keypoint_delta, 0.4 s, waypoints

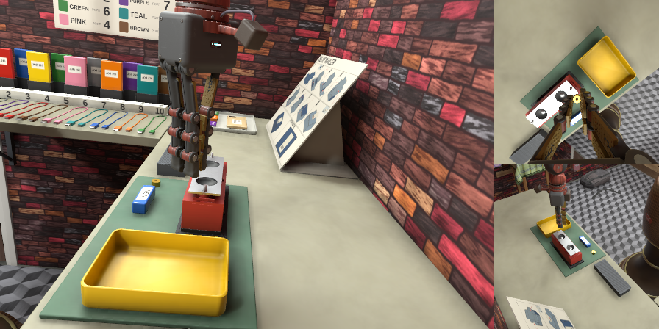R -55 161 435, 0 100 0, -61 0 -79, 13. Camera 286, 4 35 94, 99 -12 0

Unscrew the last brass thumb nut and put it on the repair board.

R441530500503500482494500519
